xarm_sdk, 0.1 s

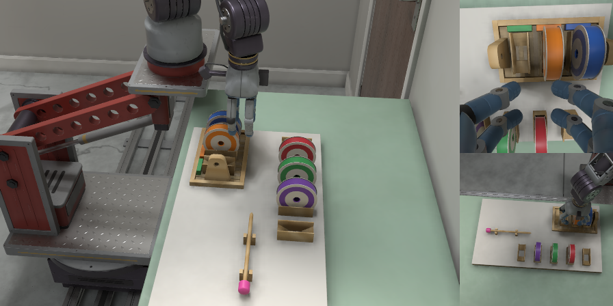R 498 -363 149, -1 0 -100, 1 100 0, 33, tips 18 -25 146, 18 24 146, -18 25 146, -18 -25 147. Base. Camera 572 -1351 862, -8 78 -63, 100 10 -1
arm.set_servo_cartesian([497.5, -363.0, 148.6, 179.8, -0.5, 179.4])
arm.set_gripper_position(223)
arm.move_thumb(18.4, -24.5, 146.1)
arm.move_index(18.4, 24.5, 146.4)
arm.move_middle(-18.4, 24.7, 146.4)
arm.move_ring(-18.4, -24.7, 146.5)
base.move(0.0, 0.0, 0.0)

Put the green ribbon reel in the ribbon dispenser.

arm.set_servo_cartesian([539.9, -385.0, 143.7, 179.8, -0.3, 179.5])
arm.set_gripper_position(224)
arm.move_thumb(18.4, -24.3, 146.1)
arm.move_index(18.4, 24.7, 146.3)
arm.move_middle(-18.4, 24.0, 146.3)
arm.move_ring(-18.4, -24.9, 146.5)
base.move(0.0, -0.2, 0.0)
